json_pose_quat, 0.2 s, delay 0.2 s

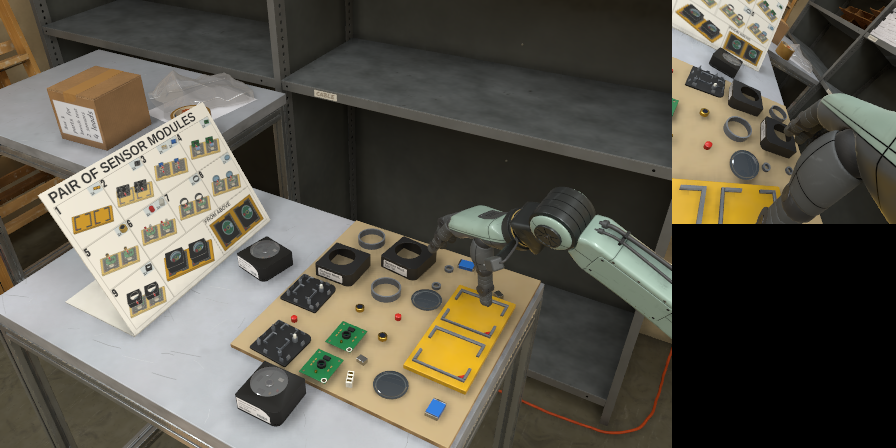R 538 -178 114, 16 -13 -98, 76 -61 21, 115, tips 19 -13 148, 27 125 149, 5 126 150, -16 126 145. Base. Camera 426 696 829, 30 -76 -58, -94 -34 -3
{"arm": {"position": [0.538, -0.178, 0.114], "rotation": [0.094, 0.897, 0.430, 0.045], "gripper": 0.115, "thumb": [0.019, -0.013, 0.148], "index": [0.027, 0.125, 0.149], "middle": [0.005, 0.126, 0.150], "ring": [-0.016, 0.126, 0.145]}, "base": [0.000, 0.000, 0.000]}

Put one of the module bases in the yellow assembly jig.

{"arm": {"position": [0.535, -0.178, 0.116], "rotation": [0.095, 0.897, 0.429, 0.046]}, "base": [0.010, 0.000, 0.000]}
